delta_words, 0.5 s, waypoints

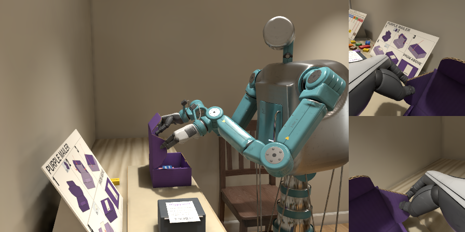R -84 275 1359, -59 59 -54, -68 -1 73, 0, tips 15 40 123, 17 52 126, 7 45 63. L -41 276 1091, -74 59 33, 41 0 91, 0, tips 15 -39 124, 17 -51 125, 6 -45 63. Base. Camera 456, 0 15 99, 100 0 0

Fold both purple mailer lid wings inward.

R right 15 down 2 near 31 tipaway 2 cw 13 tipright 3 open 1t503517493i503479490m500500500 L right 6 down 2 away 34 tipnear 1 ccw 13 tipright 4 open 1t504481492i504521491m500500500 B500500500
